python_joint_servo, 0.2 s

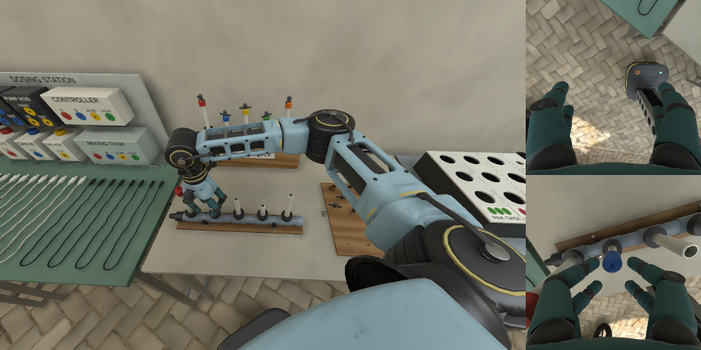R joints 88 23 -92 94 -92 88 27, 463 -41 929, 0 -1 -100, -73 -68 1, 35, tips 18 -25 131, 19 26 131, -19 24 130, -19 -24 131. L joints 123 95 -99 127 -77 111 -56, 328 377 1068, 0 0 -100, 0 -100 0, 112, tips 19 66 131, 19 -66 131, -19 -66 131, -19 66 131. Torso joints 688. Base. Head -29 47. Camera 123 -37 1388, 59 -34 -73, -49 -87 0
right.servo_j([1.529, 0.404, -1.597, 1.632, -1.613, 1.535, 0.477])
right.gripper.move(0.035)
right.move_thumb(0.018, -0.025, 0.131)
right.move_index(0.019, 0.026, 0.131)
right.move_middle(-0.019, 0.024, 0.130)
right.move_ring(-0.019, -0.024, 0.131)
left.servo_j([2.151, 1.654, -1.727, 2.209, -1.349, 1.934, -0.971])
left.gripper.move(0.112)
left.move_thumb(0.019, 0.066, 0.131)
left.move_index(0.019, -0.066, 0.131)
left.move_middle(-0.019, -0.066, 0.131)
left.move_ring(-0.019, 0.066, 0.131)
torso.move(0.688)
base.move(0.000, 0.000, 0.000)
head.move(-0.513, 0.818)

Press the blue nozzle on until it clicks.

right.servo_j([1.529, 0.407, -1.597, 1.635, -1.613, 1.536, 0.477])
right.move_middle(-0.019, 0.026, 0.131)
right.move_ring(-0.019, -0.026, 0.131)
head.move(-0.511, 0.818)
